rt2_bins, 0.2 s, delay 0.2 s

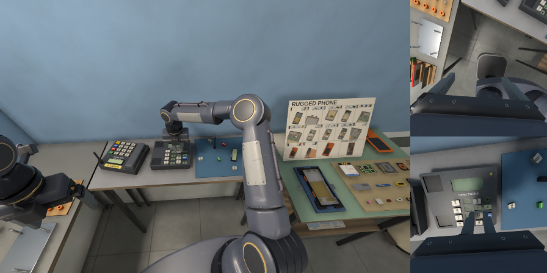R 571 -90 85, 0 0 -100, -31 -95 0, 19. L 300 232 289, 0 0 -100, 0 -100 0, 110. Base. Camera 48 -27 703, 65 -25 -72, -35 -94 0

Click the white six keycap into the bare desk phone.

0 128 128 123 128 128 128 255 128 128 128 128 128 128 0 128 128 128
